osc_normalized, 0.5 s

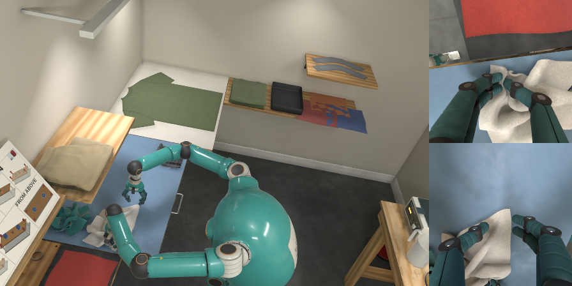R 573 -159 856, 1 0 -100, -99 -10 -1, 40, tips 0 -29 146, 12 28 147, -12 28 147. L 592 83 820, 2 -1 -100, 98 -18 3, 0, tips 0 13 145, 12 -4 147, -12 -3 148. Base. Camera 183 1050 2351, 2 -77 -64, -98 -14 13

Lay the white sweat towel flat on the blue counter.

[0.007, 0.013, -0.042, 0.000, -0.001, 0.014, 0.51, 0.000, 0.037, -0.007, 0.000, -0.031, -0.007, 0.000, -0.031, -0.008, 0.000, 0.000, 0.000, 0.000, 0.000, 0.000, 1.00, 0.000, 0.000, 0.000, 0.000, 0.000, 0.000, 0.000, 0.000, 0.000, 0.000, 0.000, 0.000]
